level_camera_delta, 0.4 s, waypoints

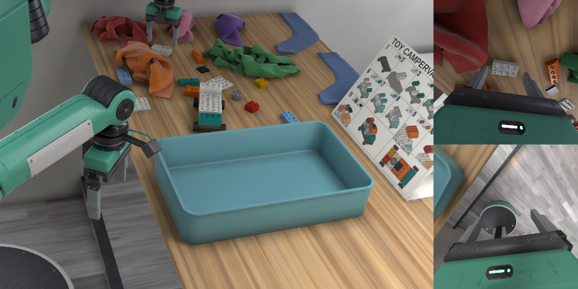R -128 799 949, 0 100 0, -28 0 -96, 110. L -87 978 1985, 0 100 -1, 96 -1 -27, 80. Base. Camera 1025, 6 57 82, 99 -10 0

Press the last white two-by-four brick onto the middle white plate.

R500500500 L499516500 B500500500
